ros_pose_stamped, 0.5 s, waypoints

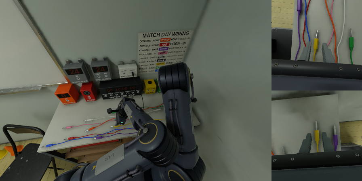R 380 -428 68, 0 -42 -91, -100 0 0, 26. L 385 72 70, 0 43 -90, 100 0 0, 27. Base. Camera 53 -15 727, 68 -11 -72, -16 -99 0
right_pose: {position: {x: 0.3803, y: -0.4280, z: 0.0682}, orientation: {x: 0.692, y: -0.689, z: 0.152, w: 0.152}}
right_gripper: {position: 0.0265}
left_pose: {position: {x: 0.3855, y: 0.0716, z: 0.0696}, orientation: {x: -0.688, y: -0.691, z: -0.157, w: 0.154}}
left_gripper: {position: 0.0274}
base: {forward: 0.0000, left: 0.0000, turn_left: 0.000}

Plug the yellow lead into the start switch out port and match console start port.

right_pose: {position: {x: 0.3796, y: -0.4274, z: 0.0616}, orientation: {x: 0.685, y: -0.696, z: 0.152, w: 0.153}}
left_pose: {position: {x: 0.3845, y: 0.0712, z: 0.0623}, orientation: {x: -0.684, y: -0.696, z: -0.152, w: 0.154}}
base: {forward: -0.0001, left: 0.0000, turn_left: 0.000}
